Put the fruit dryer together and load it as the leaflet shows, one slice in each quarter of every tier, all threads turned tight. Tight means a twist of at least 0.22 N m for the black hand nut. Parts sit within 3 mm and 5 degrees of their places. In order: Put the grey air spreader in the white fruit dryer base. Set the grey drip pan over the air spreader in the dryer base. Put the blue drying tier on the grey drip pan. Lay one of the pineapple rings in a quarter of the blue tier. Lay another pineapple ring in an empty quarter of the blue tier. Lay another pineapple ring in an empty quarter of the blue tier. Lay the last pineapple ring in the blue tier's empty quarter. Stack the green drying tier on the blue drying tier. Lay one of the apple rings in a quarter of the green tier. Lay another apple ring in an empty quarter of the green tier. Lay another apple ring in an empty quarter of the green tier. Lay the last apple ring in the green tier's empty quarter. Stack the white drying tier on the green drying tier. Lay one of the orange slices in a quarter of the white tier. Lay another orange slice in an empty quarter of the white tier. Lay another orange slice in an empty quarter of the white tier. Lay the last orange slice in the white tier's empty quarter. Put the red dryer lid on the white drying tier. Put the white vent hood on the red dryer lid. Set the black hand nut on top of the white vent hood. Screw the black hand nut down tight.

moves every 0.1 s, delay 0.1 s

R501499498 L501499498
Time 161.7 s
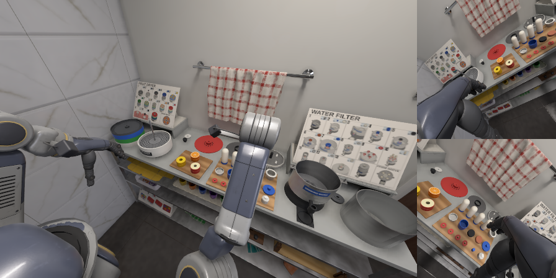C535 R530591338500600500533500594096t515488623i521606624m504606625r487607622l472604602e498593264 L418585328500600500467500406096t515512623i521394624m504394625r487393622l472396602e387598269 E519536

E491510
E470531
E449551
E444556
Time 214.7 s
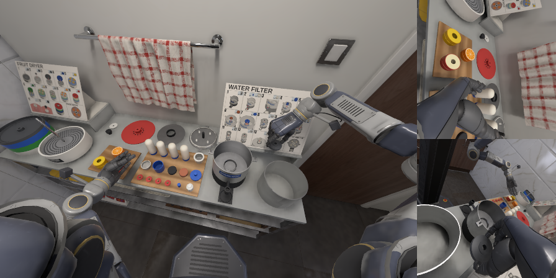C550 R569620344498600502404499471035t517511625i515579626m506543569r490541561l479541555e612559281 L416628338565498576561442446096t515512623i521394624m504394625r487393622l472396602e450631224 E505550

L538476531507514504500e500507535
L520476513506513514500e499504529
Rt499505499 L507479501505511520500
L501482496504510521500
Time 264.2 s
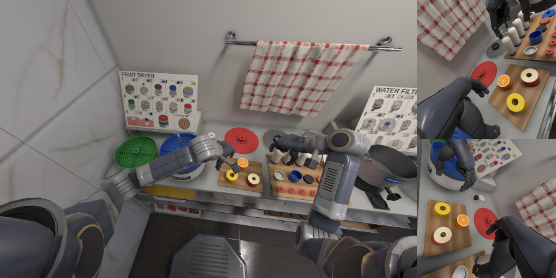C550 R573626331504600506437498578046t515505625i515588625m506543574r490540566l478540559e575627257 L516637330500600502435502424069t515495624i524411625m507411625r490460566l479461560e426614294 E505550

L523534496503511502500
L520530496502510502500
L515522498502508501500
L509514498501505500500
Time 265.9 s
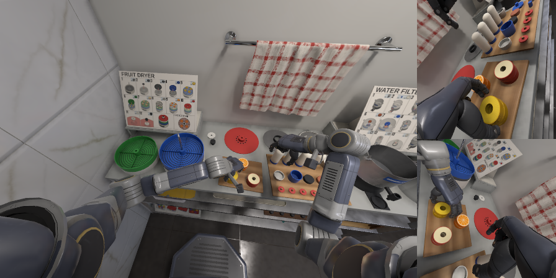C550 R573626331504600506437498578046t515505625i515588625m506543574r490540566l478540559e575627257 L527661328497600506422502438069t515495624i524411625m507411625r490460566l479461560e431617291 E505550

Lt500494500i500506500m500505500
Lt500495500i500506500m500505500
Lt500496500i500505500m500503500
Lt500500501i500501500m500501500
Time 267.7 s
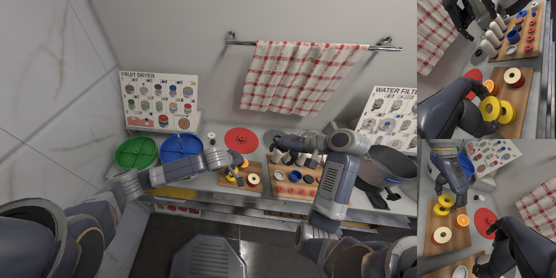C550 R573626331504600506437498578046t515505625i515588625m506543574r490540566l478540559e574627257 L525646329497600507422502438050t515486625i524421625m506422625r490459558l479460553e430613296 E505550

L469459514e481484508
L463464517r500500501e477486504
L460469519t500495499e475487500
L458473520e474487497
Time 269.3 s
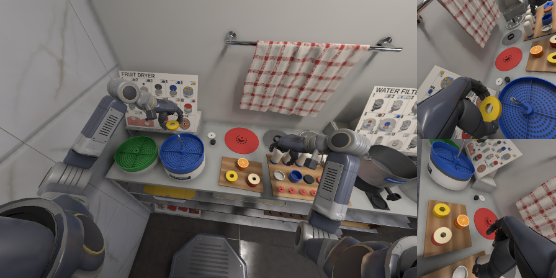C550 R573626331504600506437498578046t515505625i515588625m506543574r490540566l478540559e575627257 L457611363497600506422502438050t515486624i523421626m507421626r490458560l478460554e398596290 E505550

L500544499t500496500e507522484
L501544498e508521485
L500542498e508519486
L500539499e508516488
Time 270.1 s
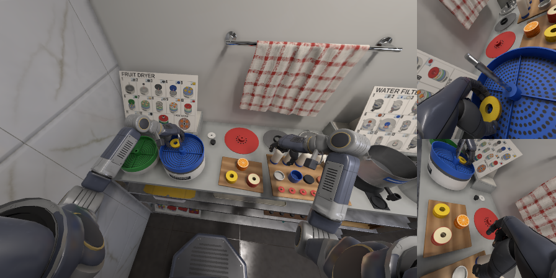C550 R573626331504600506437498578046t515505625i515588625m506543574r490540566l478540559e575627256 L456644364497600506422502438050t515487624i523421626m507421626r490458560l478460554e404611279 E505550

hold
Lt500498500i500501500m500501500
Lt501500500i500501500m500501500
Lt500502500i500498500m500498500
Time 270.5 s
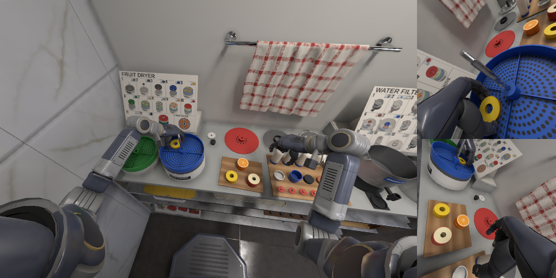C550 R573626331504600506437498578046t515505625i515588625m506543574r490540566l478540559e575627257 L456645364497600506422502438051t514487624i523421626m507421626r490458560l478460554e404612279 E505550

Lt500503500i500497500m500497500
Lt500504500i500495500m500495500
Lt500508500i500492500m500491500r500500502l500500501
Ll501501503
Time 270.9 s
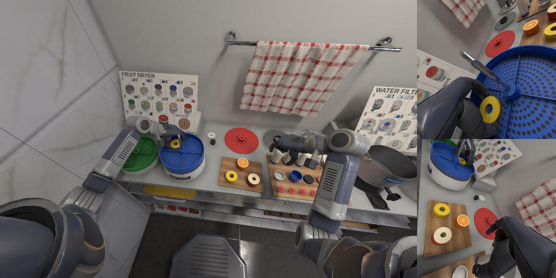C550 R573626331504600506437498578046t515505625i515588625m506543574r490540566l478540559e575627257 L456645364497600506422502438058t514490624i523417626m507417626r490458560l478460554e404612279 E505550

Lt500504500l501502503
Lr500500502l501501503
Lr500500502l500500502
L500494499r500500502l500500502
L500484499r500500502
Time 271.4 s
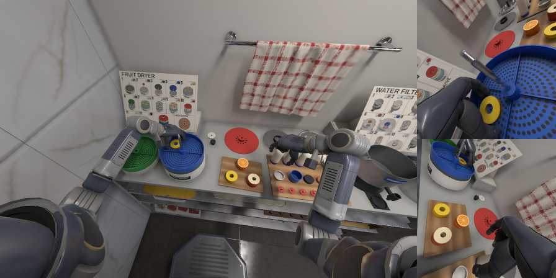C550 R573626331504600506437498578046t515505625i515588625m506543574r490540566l478540559e575627257 L456645364497600506422502438070t514496624i523411626m507411626r490459563l479461558e404612278 E505550

L500471499
L500460499r500501501
L500453499r500501501e490479517
L501450499e490475518
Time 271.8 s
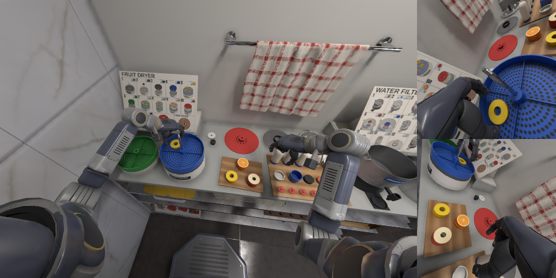C550 R573626331504600506437498578046t515505625i515588625m506543574r490540566l478540559e575627257 L456631364497600506422502438070t514496624i523411626m507411626r490459565l479461559e400605284 E505550

L503450498e493475519
L506451496e495475519
L517461490
L531476483
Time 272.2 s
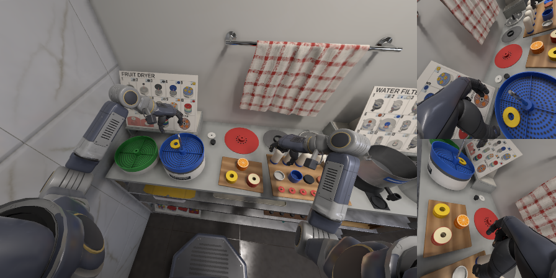C550 R573626331504600506437498578046t515505625i515588625m506543574r490540566l478540559e575627257 L457612363497600507422502438070t514496624i523411626m507411626r490460566l479461559e398597290 E505550

L541492479
L544502477
L544510477e514505509
L542516478
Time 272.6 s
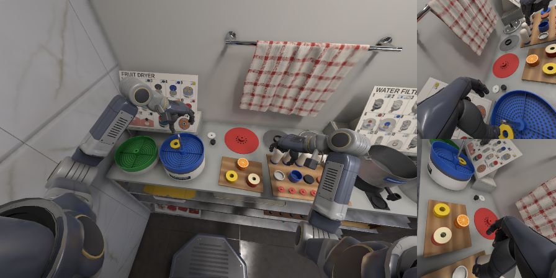C550 R573626331504600506437498578046t515505625i515588625m506543574r490540566l478540559e575627257 L475607354497600506422502438070t514496624i523411626m507411626r490460566l479461559e404596296 E505550

L540520478
L540522478
L540523479
L539524479e521510505
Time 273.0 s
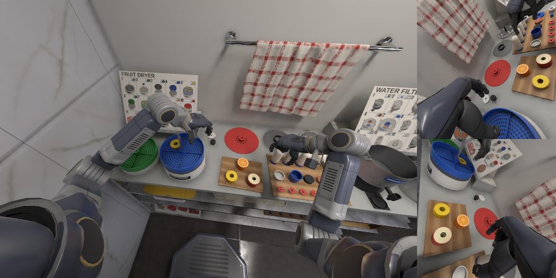C550 R573626331504600506437498578046t515505625i515588625m506543574r490540566l478540559e575627257 L491615346497600506422501438070t514496624i523411626m507411626r490460566l479461559e410600298 E505550

L539523479e522509505
L539523479e524510505
L538525480e525511503
L537527481e525511501
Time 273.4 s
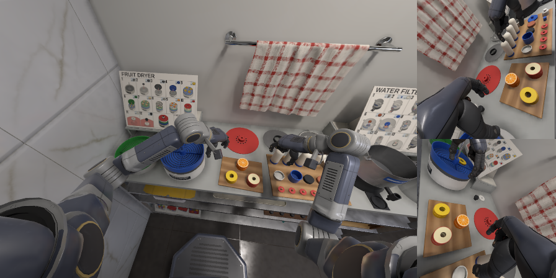C550 R573626331504600506437498578046t515505625i515588625m506543574r490540566l478540559e575627257 L509626337497600506422501438070t514496624i523411626m507411626r490460566l479461559e420604300 E505550

L533530482e523512498
L527534485e518514494
L519537489e512514490
L511538493e506514487
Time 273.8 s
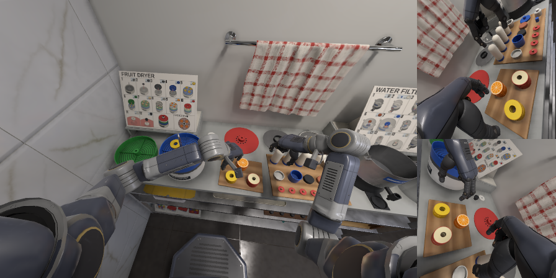C550 R573626331504600506437498578046t515505625i515588625m506543574r490540566l478540559e574627257 L525641329497600506422501438070t514496624i523411626m507411626r490460566l479461559e431611298 E505550

L505534495e502512488
L502527497e500509490
L500516499e499505493
L499506499e499502497
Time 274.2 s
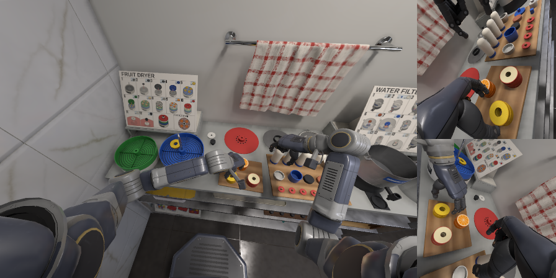C550 R573626331504600506437498578046t515505625i515588625m506543574r490540566l478540559e575627257 L527654328497600506422501438070t514496624i523411626m507411626r490460566l479461559e431615294 E505550

L499501499
hold
hold
L498507500
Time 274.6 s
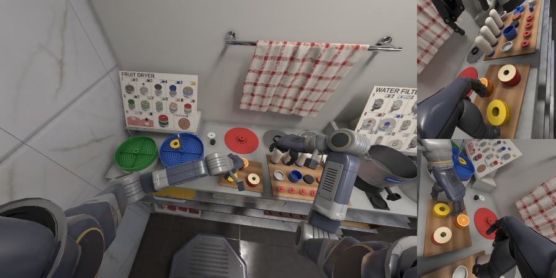C550 R573626331504600506437498578046t515505625i515588625m506543574r490540566l478540559e575627257 L527656328497600506422502438070t514496624i523411626m507411626r490460566l479461559e431616293 E505550

L497515500
L498517500
L499514499
L499507499
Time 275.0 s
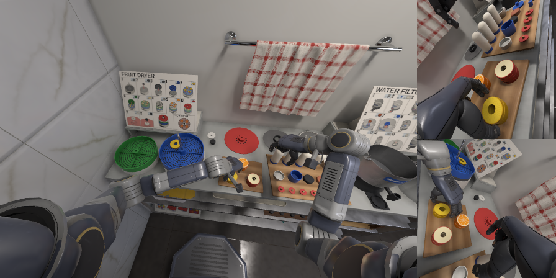C550 R573626331504600506437498578046t515505625i515588625m506543574r490540566l478540559e575627257 L527662328497600506422502438070t514496624i523411626m507411626r490460566l479461559e431617291 E505550

hold
hold
Lt501496500i500503500m500504500
Lt501489500i500510500m500511500
Lt501496500i500501500m499502499
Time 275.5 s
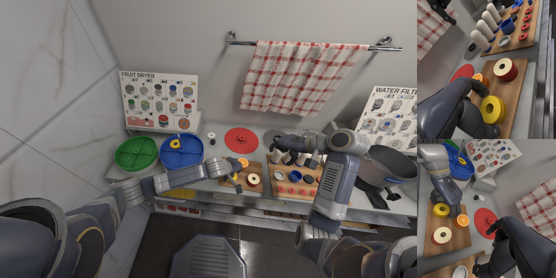C550 R573626331504600506437498578046t515505625i515588625m506543574r490540566l478540559e575627257 L527663328497600506422502438066t515494624i523413626m507413626r490460566l479461559e431618290 E505550

Lt500499500i500501500m500502500
Lt500497500i500504500m500504500
Li500504500m500505500
L499500499t500496500i500504500m500504500
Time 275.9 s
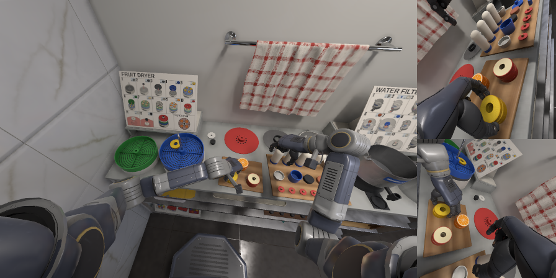C550 R573626331504600506437498578046t515505625i515588625m506543574r490540566l478540559e575627257 L527663328497600506422502438054t515488625i524419626m507420626r490460566l479461559e431618290 E505550

Lt500498500i500501500
Lt500494499i500503499m500503499r500500498l500499499
Lt500493499r500500497l501500497
Lt500493499i500504499m500504499
Lt500493500i500504500m500505500r500500497l501499497
Lm500505499r500500497l501500498
Ll500500498
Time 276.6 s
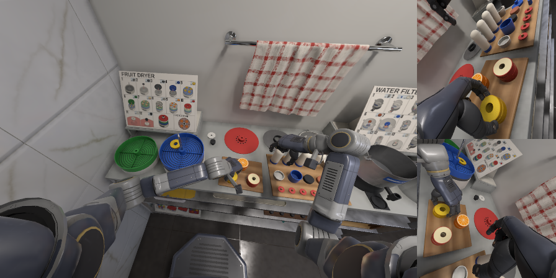C550 R573626331504600506437498578046t515505625i515588625m506543574r490540566l478540559e575627257 L526663328497600506422502438050t515486624i524421625m507421625r490460562l479460556e431618290 E505550

Lr500500497l500500498
L500498499
L500488499m500503500r500499498l500499499
L499476499l500499499
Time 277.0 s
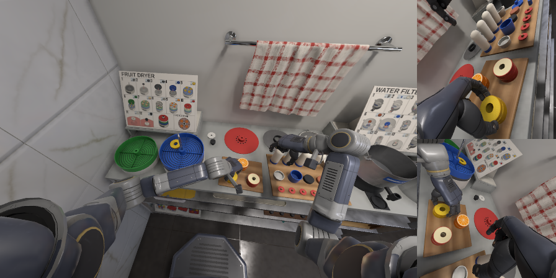C550 R573626331504600506437498578046t515505625i515588625m506543574r490540566l478540559e575627257 L527663328497600506422501438050t515487625i524421625m507422625r490460559l479460553e431618290 E505550

L498464500t500494500r499498499e499488515
L496455500t500495499i500502500m500503499r499499500l500499500e499484519
L487452502l500500501e493484515
L476456504m500502500r500500501e485486509
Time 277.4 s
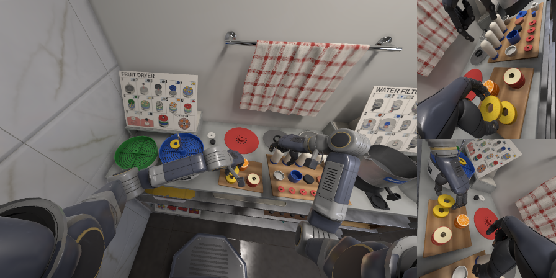C550 R573626331504600506437498578046t515505625i515588625m506543574r490540566l478540559e575627257 L525646328497600507422502438050t515487624i524421625m507422625r490458558l478459553e430613296 E505550

L464466506e475490500
L455476508e468495491
L450484509m500503499e465497484
L449490510e464498479
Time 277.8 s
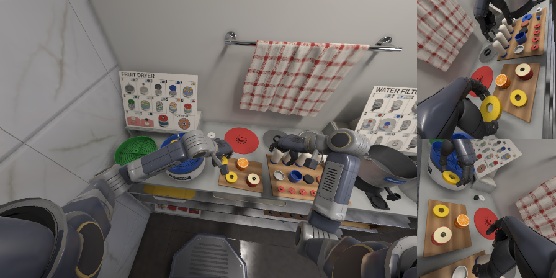C550 R573626331504600506437498578046t515505625i515588625m506543574r490540566l478540559e575627257 L509632332497600507422502438050t515486624i524421625m507421626r490458559l478460554e420609296 E505550

L448494510t501495500e466498475
L449496510e469498473
L451502509e474500471
L455510508e479502470
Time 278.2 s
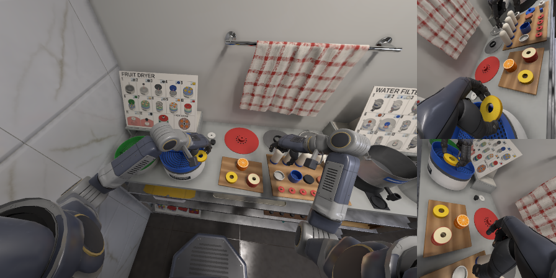C550 R573626331504600506437498578046t515505625i515588625m506543574r490540566l478540559e575627257 L484631337497600507422502438050t516487624i524421625m507422625r490458559l478460554e402609281 E505550

L471522505
L488532502t500494500i499503500
L497529500
L500520499r500500499l501500499
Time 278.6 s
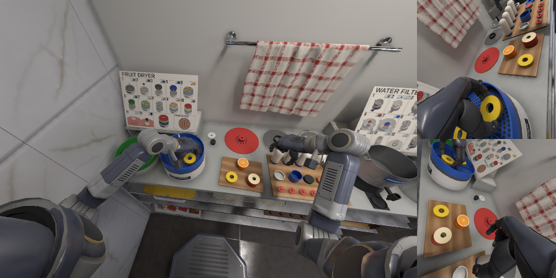C550 R573626331504600506437498578046t515505625i515588625m506543574r490540566l478540559e575627257 L476641339497600506422502438050t516487624i524421626m507422625r490458559l478460554e400612272 E505550

L500510499
hold
hold
hold
R491504498 Lt500497500i500501500m500501500
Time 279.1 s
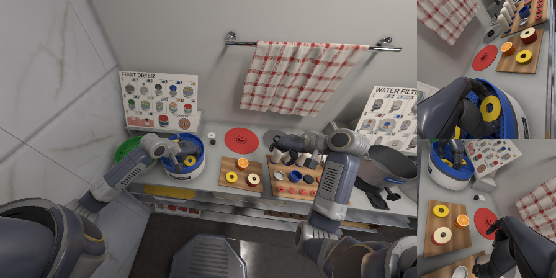C550 R573626331504600506437498578046t515505625i515588625m506543574r490540566l478540559e575627257 L476645339497600506422502438050t516486625i523421626m507422625r490458558l479460553e401614270 E505550

R481508497 Lt500501500i500500501m500501500
R471513497 Lt500502500i500498500m500498500
R463516496 Lt500503500i500497500m500497500
R458518496 Lt500503500i500496499m500496500
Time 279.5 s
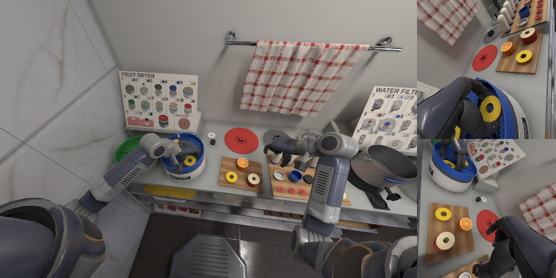C550 R566630331504600506437498578046t515505625i515588625m506543574r490540566l478540559e570629254 L476645339497600506422502438053t516488625i523420626m507421625r490458558l479460553e401614270 E505550

R457519496 Lt500507500i500493500m500492500r500500502l500500502
R457520495 Li500494500m500493500r500502503l500500503
R457520495 L500498499r500503504l500501503
R457520496 L500488499r500502503l500500503
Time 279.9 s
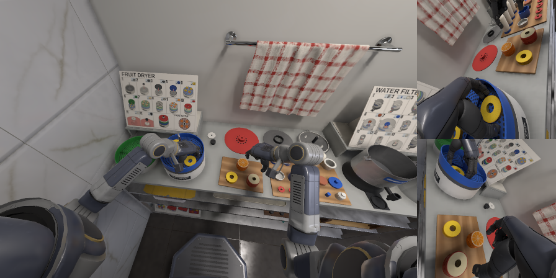C550 R547639329504600505437498578046t515505625i515588625m506543574r490540566l478540559e561633247 L476645339497600506422502438066t516494625i523413626m507413625r490459560l478460554e401614270 E505550

R459522496 L500476499t499500500r500500502l500500502
R468527496 L501463499r500500502l500500502
R478530497 L501452499r500500502e492478526
R488526498 L501447499r500500502e491473530
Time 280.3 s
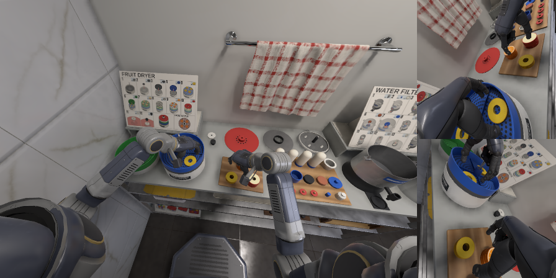C550 R530649328504600505437499578046t515505625i515588625m506543574r490540566l478540559e556634240 L476635339497600506422502438069t515495625i523412626m507412625r490461563l478460557e400611274 E505550

R496520499 L499447499t500497500i500502500m499504500r500499502l501501502e493472529
R500510499 L492450501t500489500i500510500m499512500e493473522
L482457505m500511500e489475512
L467474509500499500500t500491500i500509500m500505500
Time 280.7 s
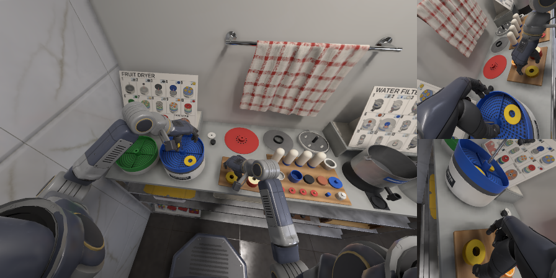C550 R526658328504600505437498578046t515505625i515588625m506543574r490540566l478540559e553634235 L474612339497600507422502438061t515492625i523415626m506416626r490460566l479461560e396599286 E505550

L454491512500498499500t500498500m500502500
L450503513499494497500t500502500i500501500
L453510512498489496500t500497499i500503499m500504499r500500499l500500499
L462513510498486495500t500498500i500500499m500501500r500499500l500500499e496513475
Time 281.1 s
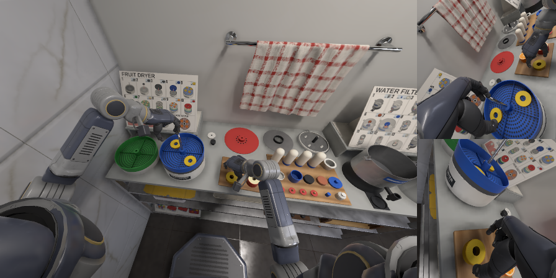C550 R527658328504600506437498578046t515505625i515588625m506543574r490540566l478540559e554634235 L454607345500600505426504432047t515485625i523423626m506423625r490460566l479461560e391599276 E505550

L471514508498484494500t500496500i500502500m500502500r500500499e499513478
R501500499 L475514507498483493500t500499500i500499500m500499500r500500501l500500501e502515479
L474514506498483493500t500501500
L474514506498483493500t500501500
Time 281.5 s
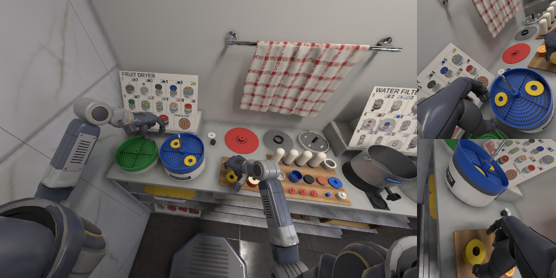C550 R527658328504600506437498578046t515505625i515588625m506543574r490540566l478540559e554634235 L441613349509600503446508416042t515482624i523425625m506425625r490460566l479461560e391605267 E505550

L474515506498483494500
L474515507498483494500
L474514506498483493500
L475514506499483493500
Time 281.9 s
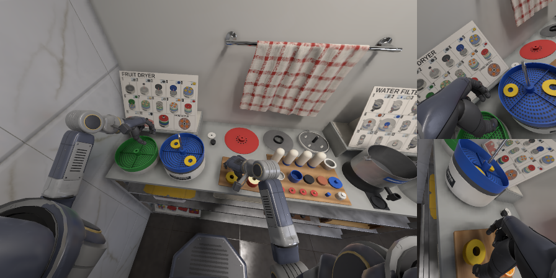C550 R527658328504600506437498578046t515505625i515588625m506543574r490540566l478540559e554634235 L429620353519598503470509405044t515483624i523424625m506424625r490460567l479461560e394611260 E505550

L474514506498483494500e505508490
L474514506498483494500e504505492
L474514506498483493500e506506493
L475515506498483493500e507507495
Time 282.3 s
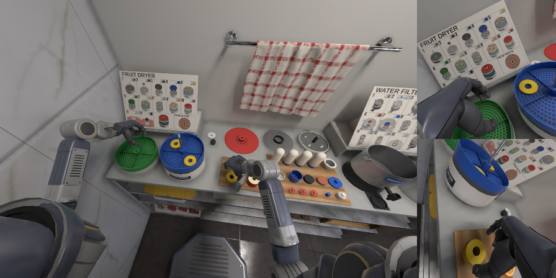C550 R527658328504600506437498578046t515505625i515588625m506543574r490540566l478540559e554634235 L419626355527596506493508401044t515483624i523424625m506424625r490460567l479461560e396613257 E505550

L475515505498483493500e506506496
L474515505498483494500e505505497
L475517506498483494500
L479526505499486494500
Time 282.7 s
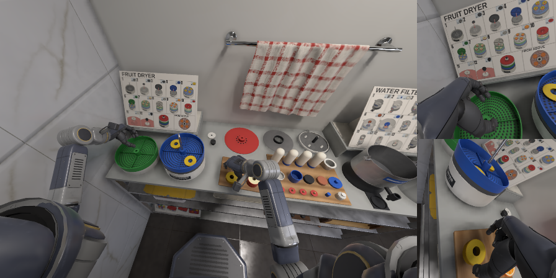C550 R527658328504600506437498578046t515505625i515588625m506543574r490540566l478540559e554634235 L407633359535593511520504402044t515483624i523424625m506424625r490460567l479461560e399616255 E505550

L485533503499489496500
L492531501499494498500
L498523500500498500500
L501512499
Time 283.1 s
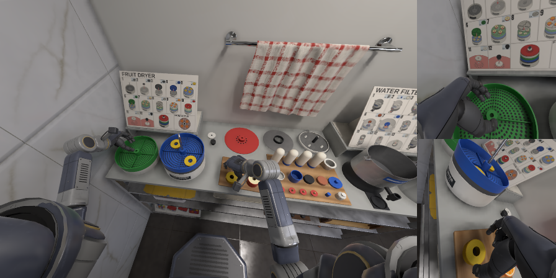C550 R527658328504600506437498578046t515505625i515588625m506543574r490540566l478540559e554634235 L400646361540590515536499407044t515483624i523424625m506424625r490460567l479461560e404620254 E505550

hold
hold
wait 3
R502500499
L502498499
